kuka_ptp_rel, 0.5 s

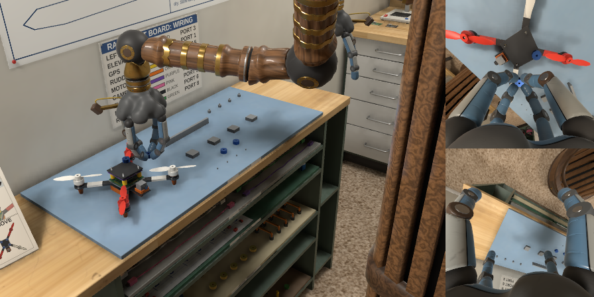R joints 71 46 -89 105 47 -101 -60, 602 -353 1061, 0 0 -100, 0 100 0, 195, tips 0 -110 179, 109 0 179, 0 109 179, -109 0 179. L joints -55 37 93 100 -36 -96 166, 588 310 976, 0 -1 -100, 87 50 0, 14, tips 0 15 179, 17 0 179, 0 -18 179, -17 0 179. Torso joints 632. Base. Camera -449 736 1598, 73 -47 -49, -55 -83 -3

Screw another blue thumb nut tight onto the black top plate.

R: PTP_REL {A1 -0.03, A2 0.06, A3 0.08, A4 0.21, A5 0.07, A6 -0.19, A7 0.13}
L: PTP_REL {A1 8.82, A2 14.41, A3 10.82, A4 -0.37, A5 -12.42, A6 11.12, A7 5.40}
L: GRIP(0.0)
L: SET_ring({ring_x -1.2, ring_y -0.2, ring_z 0.8})
SET_torso({t1 -1.5})
